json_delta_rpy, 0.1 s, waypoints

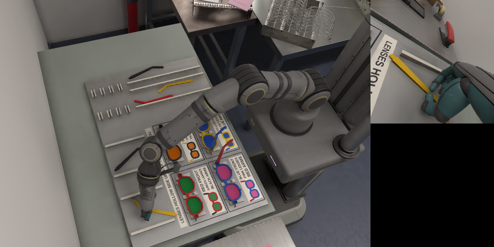R 612 129 9, 3 5 -100, 50 87 6, 0, tips 15 30 90, 16 46 91, 5 37 58. Base. Camera 715 460 1088, -25 -46 -85, -93 35 9

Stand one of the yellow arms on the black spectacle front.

{"arm": {"position": {"x": -0.1, "y": -0.4, "z": 3.9}, "rotation": {"roll": -0.1, "pitch": 0.0, "yaw": -0.2}, "grip": 0.01, "thumb": {"thumb_x": 1.0, "thumb_y": 6.0, "thumb_z": -2.0}, "index": {"index_x": 1.0, "index_y": -5.0, "index_z": -3.0}, "middle": {"middle_x": 0.0, "middle_y": 0.0, "middle_z": -3.0}}, "base": {"forward": 0.2, "left": -0.2, "turn_left": 0.0}}
